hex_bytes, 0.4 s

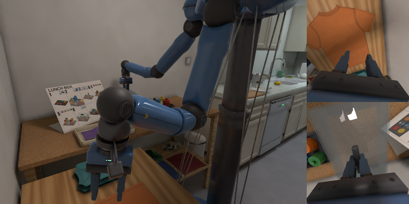R -218 352 1426, 0 100 0, -90 0 -44, 15. L -102 332 339, -12 99 -1, -99 -12 -10, 47. Base. Camera 516, 1 29 96, 100 -2 0

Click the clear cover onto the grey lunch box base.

83A6E57528098039FCFFF8008008008008008007FF800800800
